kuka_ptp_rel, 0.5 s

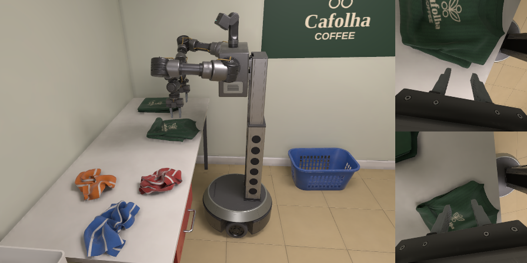R joints 100 21 -116 121 -66 -4 100, 426 -155 977, 1 0 -100, -100 4 -1, 45. L joints 100 17 -115 120 -66 -3 -80, 422 132 978, 0 0 -100, -100 -1 0, 45. Torso joints 826. Base. Camera 31 1774 1723, 13 -88 -46, -99 -13 -4

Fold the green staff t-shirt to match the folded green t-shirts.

R: PTP_REL {A1 -10.15, A2 -3.98, A3 -4.19, A4 -0.21, A5 1.47, A6 -13.22, A7 7.40}
R: GRIP(38.9)
L: PTP_REL {A1 -10.41, A2 -3.55, A3 -3.84, A4 -0.08, A5 1.49, A6 -11.83, A7 4.97}
SET_torso({t1 2.7})
